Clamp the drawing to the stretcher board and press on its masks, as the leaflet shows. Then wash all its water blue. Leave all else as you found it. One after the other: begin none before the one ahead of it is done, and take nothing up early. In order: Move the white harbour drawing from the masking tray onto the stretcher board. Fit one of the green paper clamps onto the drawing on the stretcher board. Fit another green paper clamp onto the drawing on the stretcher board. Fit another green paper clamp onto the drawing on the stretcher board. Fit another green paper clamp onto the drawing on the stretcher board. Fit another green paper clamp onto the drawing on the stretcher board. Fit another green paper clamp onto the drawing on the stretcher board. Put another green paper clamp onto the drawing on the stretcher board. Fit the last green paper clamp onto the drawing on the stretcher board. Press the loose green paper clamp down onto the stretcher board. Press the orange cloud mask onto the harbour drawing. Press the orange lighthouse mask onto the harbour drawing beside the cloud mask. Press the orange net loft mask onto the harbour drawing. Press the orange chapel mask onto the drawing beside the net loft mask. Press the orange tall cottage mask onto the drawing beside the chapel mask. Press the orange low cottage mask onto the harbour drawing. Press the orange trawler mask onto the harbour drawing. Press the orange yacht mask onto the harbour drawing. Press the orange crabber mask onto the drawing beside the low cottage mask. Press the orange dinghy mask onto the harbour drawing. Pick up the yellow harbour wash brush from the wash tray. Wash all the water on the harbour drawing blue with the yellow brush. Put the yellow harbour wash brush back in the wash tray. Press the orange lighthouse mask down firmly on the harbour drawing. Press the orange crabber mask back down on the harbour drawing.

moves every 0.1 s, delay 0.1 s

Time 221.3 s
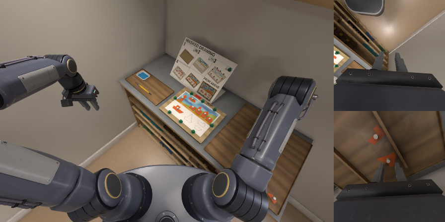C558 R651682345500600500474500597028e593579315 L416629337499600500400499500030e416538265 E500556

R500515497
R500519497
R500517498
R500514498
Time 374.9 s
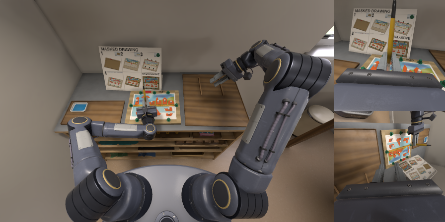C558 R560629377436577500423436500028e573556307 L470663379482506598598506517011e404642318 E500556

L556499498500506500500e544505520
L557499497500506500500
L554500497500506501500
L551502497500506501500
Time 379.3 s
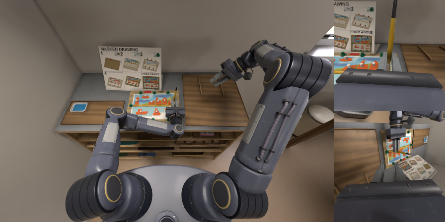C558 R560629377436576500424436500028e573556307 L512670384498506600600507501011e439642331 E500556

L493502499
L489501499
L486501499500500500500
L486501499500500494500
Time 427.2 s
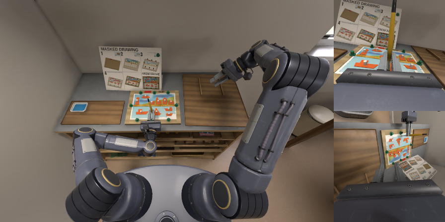C558 R560629377436577500423436500028e572556308 L478671363499501600600493501010e402654310 E500556

L498499499
hold
hold
hold
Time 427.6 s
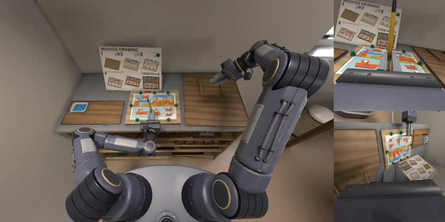C558 R560629377436577500423436500028e572556308 L477671363499501600600493501010e402654310 E500556

L500500498501500500500
L501501498502500500500
L501503498
L501504497
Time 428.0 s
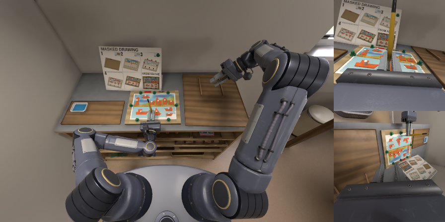C558 R560629377436577500423436500028e572556308 L478672363499499600600493501010e402655310 E500556

L502503498
L506501499
L511501499500500500500
L516501499
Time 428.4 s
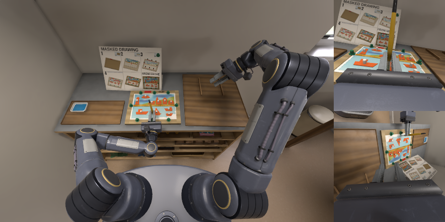C558 R560629377436577500423436500028e573556308 L479673362499499600600493501010e404656310 E500556

L517501499
L518501499
L518501499
L518501499e517504508
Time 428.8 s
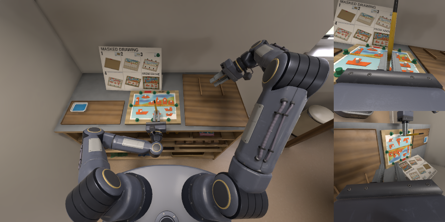C558 R560629377436577500423436500028e572556308 L486673362498498600600493502010e410659313 E500556

L517501499
L517501500
L517501499
L518501499
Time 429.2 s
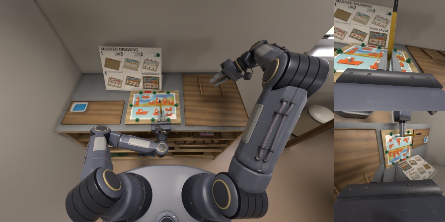C558 R560629377436577500423436500028e572556308 L493673363498498600600493502010e417661315 E500556

L518501499
L518501499
L517501499e517497508
L518501499e520491513
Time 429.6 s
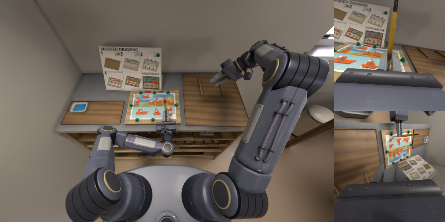C558 R560629377436577500423436500028e572556308 L500673362498498600600493502010e424663317 E500556

L518500500e519495510
L517500500e517500506
L517500499e518497507
L516500499499501501500e519490510
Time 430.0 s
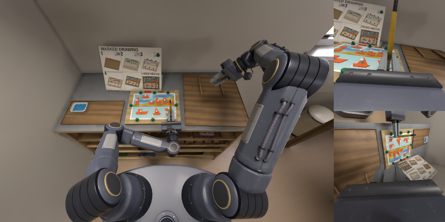C558 R560629377436576500424436500028e572556308 L507673363498499600600493502010e432661321 E500556

L514500499500501506500e517489510
L510499499500500511500
L505496500500500509500
L501493502
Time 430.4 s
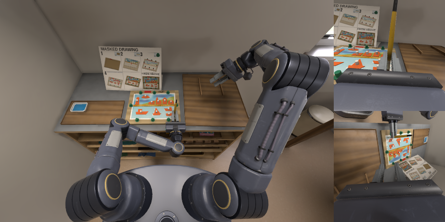C558 R560629377436576500424436500028e572556308 L513673362499499600600504501010e439657325 E500556

L498494505500500501500
L498498507500500502500
L498503504
L498505500
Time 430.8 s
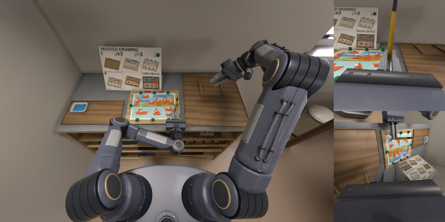C558 R560629377436576500424436500028e572556308 L512672365499499600600507501010e439655326 E500556

L497504498
L495501498500500499500
L492500498500500494500
L491500499500500489500
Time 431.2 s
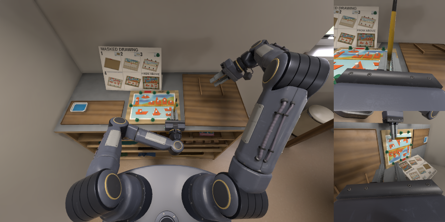C558 R560629377436576500424436500028e572556308 L510673365499499600600503501010e437656325 E500556

L493497500500500491500
L498493502
L502494506500500498500
L504498509
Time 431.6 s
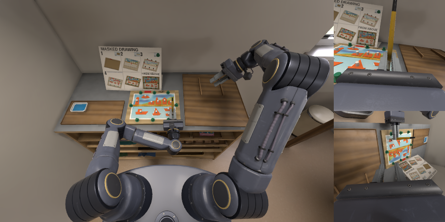C558 R560629377436576500424436500028e572556308 L509672365499499600600495501010e435657324 E500556

L503503506500500498500
L501505500500500499500
L500504497
L501501498500500501500
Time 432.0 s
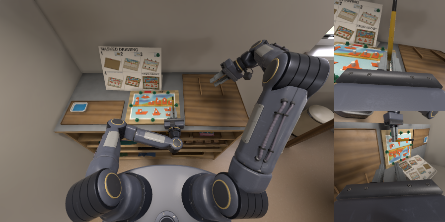C558 R560629377436576500424436500028e572556308 L510673367499499600600493501010e436658324 E500556

L505500499500500507500
L508499499500500511500
L506494501500500508500
L501488502500500503500
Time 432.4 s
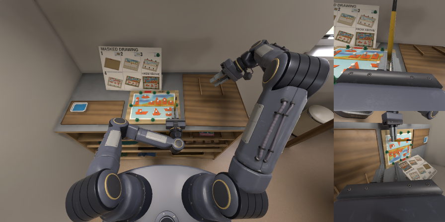C558 R560629377436576500424436500028e572556308 L513673367499499600600504501010e438656325 E500556

L495480500
L488477498500499500500
L471484500500496500500
L454493504501493500500
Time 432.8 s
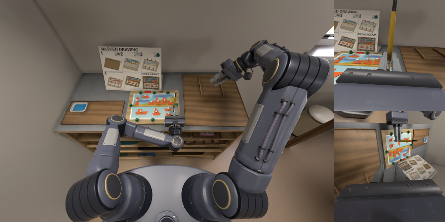C558 R560629377436576500424436500028e572556308 L507665368497499600600505503010e434652326 E500556

L446499505501492499500e461492493
L443499505500492499500e458493489
L444499505500492499500e456498483
L445499506501492499500
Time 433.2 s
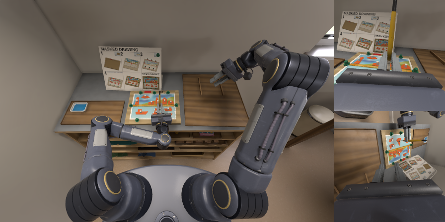C558 R560629377436576500424436500028e572556308 L486664370487499599599504513010e421650323 E500556

L445499506501492500500
L445499505500493500500
L445500505500492499500
L444500505500492499500
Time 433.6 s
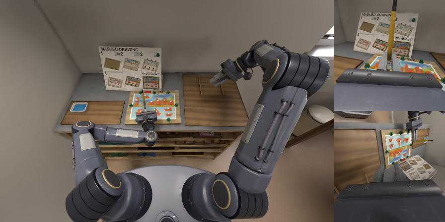C558 R560629377436576500424436500028e572556308 L460665374474499597597503526010e399646313 E500556

L446499505500492499500
L445499505500492500500
L446499505501492500500
L445499505501493499500
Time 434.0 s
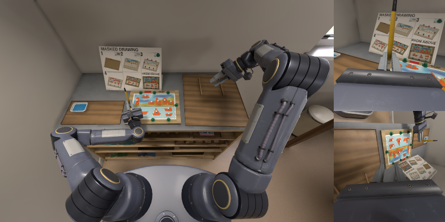C558 R560629377436577500423436500028e573556308 L437665376463498593593502537010e387641302 E500556

L445499505500493499500e478483477
L445499505500492500500e481483479
L447499505500492500500e484484481
L446499504500492499500e486487480
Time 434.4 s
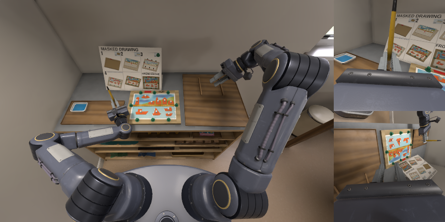C558 R560629377436577500423436500028e573556308 L413665379453499588588501547010e378634292 E500556

L446499504500493499500
L446499505500493500500
L451499504500493500500
L460499503501494499500
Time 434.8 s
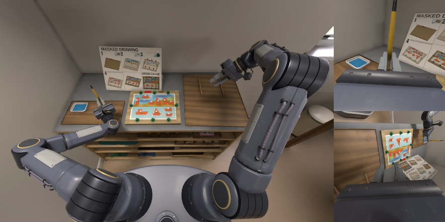C558 R560629377436577500423436500028e573556308 L393665381445499584584501555010e374630286 E500556

L476499501
L492500499500499500500
L500499499
hold
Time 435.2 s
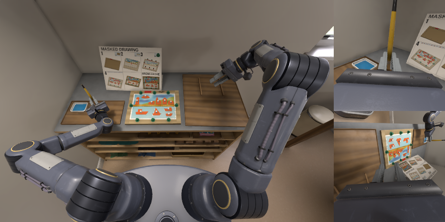C558 R560629377436577500423436500028e573556308 L384665382442499581581500558010e372628283 E500556

hold
hold
L502499499
hold
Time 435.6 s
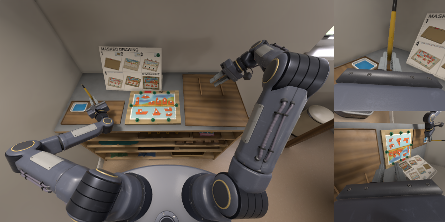C558 R560629377436577500423436500028e573556308 L384665382442499581581500558010e372628283 E500556

hold
L501499499
hold
hold
L498499501493507504500
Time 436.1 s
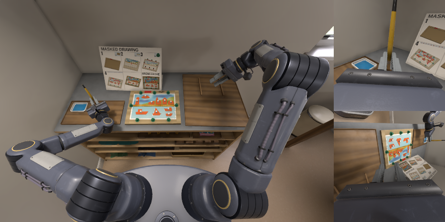C558 R560629377436577500423436500028e573556308 L385665382442499581581500558010e372628283 E500556

L496500502486514507500
L495501501480519510500
L495502500477522511500
L495503499476524512500
